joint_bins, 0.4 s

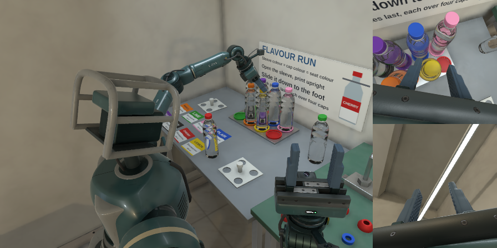R joints 64 73 -49 130 -85 -72 10, 332 -297 504, 1 1 100, 91 -42 0, 50. L joints 122 53 -112 56 -68 70 -15, 632 444 241, 55 -16 -82, -27 -96 0, 46. Torso joints 244. Base. Camera 91 -574 788, 14 84 -53, 96 -24 -13

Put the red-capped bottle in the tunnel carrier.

128 128 128 128 128 128 128 116 162 162 122 188 123 142 138 153 128 128 128 128
